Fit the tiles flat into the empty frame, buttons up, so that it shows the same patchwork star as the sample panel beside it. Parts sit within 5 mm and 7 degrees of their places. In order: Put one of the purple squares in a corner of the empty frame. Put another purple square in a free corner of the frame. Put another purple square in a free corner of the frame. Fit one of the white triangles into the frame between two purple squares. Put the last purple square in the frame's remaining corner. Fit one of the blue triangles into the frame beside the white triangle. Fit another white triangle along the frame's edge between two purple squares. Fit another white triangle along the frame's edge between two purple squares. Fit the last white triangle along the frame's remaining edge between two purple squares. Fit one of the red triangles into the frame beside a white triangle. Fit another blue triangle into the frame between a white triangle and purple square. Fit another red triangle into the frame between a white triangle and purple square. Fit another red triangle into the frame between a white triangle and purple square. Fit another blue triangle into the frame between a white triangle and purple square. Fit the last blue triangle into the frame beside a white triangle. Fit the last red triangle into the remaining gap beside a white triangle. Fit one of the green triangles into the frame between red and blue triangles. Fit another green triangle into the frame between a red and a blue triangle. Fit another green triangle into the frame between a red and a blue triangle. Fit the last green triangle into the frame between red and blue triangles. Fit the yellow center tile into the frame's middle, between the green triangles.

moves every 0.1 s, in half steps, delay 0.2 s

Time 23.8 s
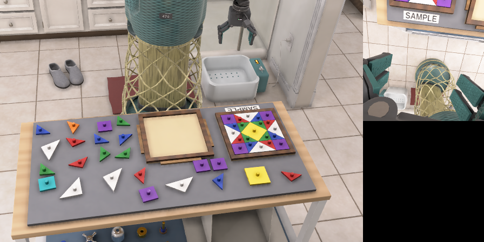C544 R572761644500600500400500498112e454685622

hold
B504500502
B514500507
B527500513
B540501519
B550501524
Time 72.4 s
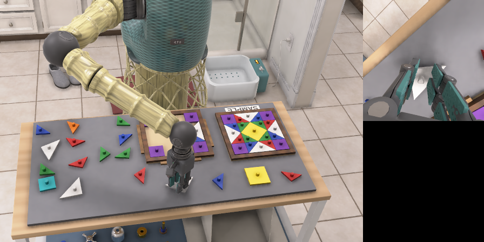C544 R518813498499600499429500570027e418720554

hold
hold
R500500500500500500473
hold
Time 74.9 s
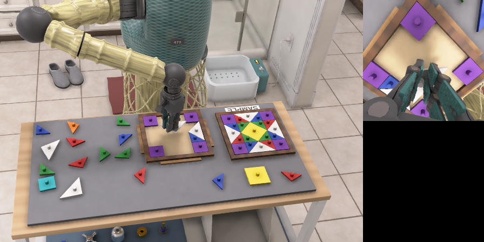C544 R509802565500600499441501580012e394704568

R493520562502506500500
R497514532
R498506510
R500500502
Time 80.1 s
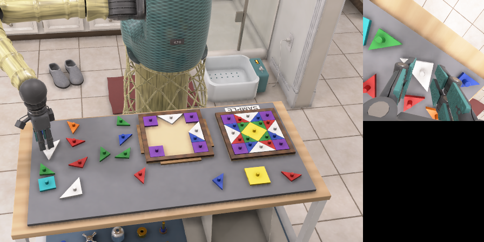C544 R394808535500600500453500588040e329739637

hold
hold
R502510502498502502490
R502522502498502502487
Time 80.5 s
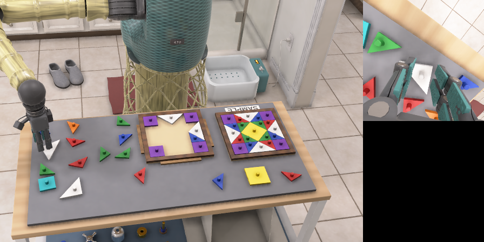C544 R393807535500600500453500588040e329739637

R500528502
R500526500
R502518500
R502508500
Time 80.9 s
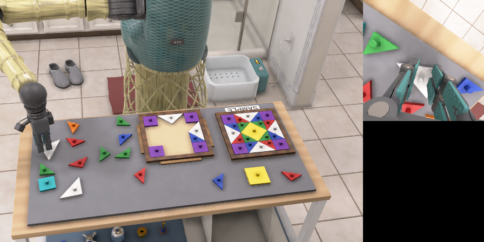C544 R393812536499600499454500589027e329739637

hold
hold
R500500500500500500473
hold
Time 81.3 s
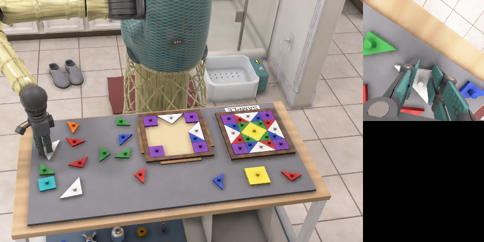C544 R393814536499600499454500589027e329739636

hold
hold
hold
hold
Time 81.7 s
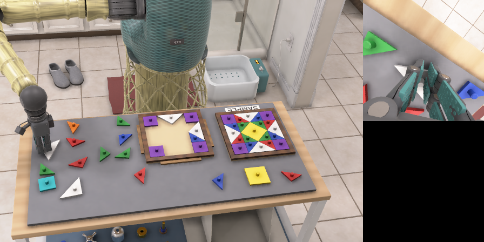C544 R393814536499600499454500589012e329739637

R502478500
R506456501500502500500
R530448503500512500500
R560452505500524500500
R590466506500530500500e519470452
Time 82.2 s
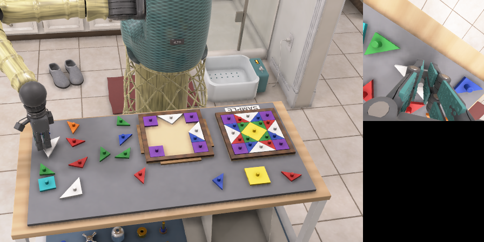C544 R395807536499600499457501591012e329738636

R608480509500530500500e525466441
R616492510502528500500
R616496510500528498500
R614498507500530498500
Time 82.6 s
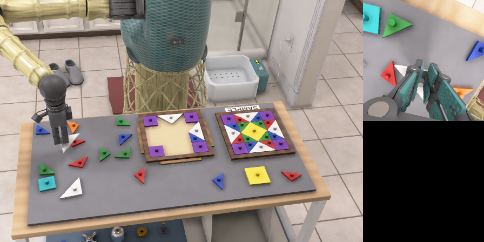C544 R417802537498600499478500598012e334730624

R614500509500530498500
R616500508500530498500
R616498508500530498500
R614498509500530498500e564468423
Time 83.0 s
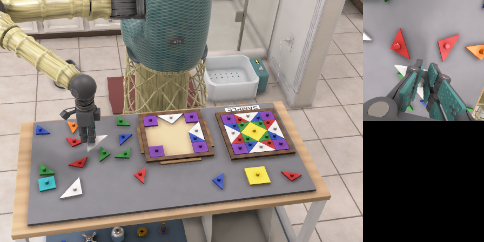C544 R441802539498600500500500600012e345720607

R614500509500530498500
R614500507500530498500
R616498508498530498500
R616498508498530500500
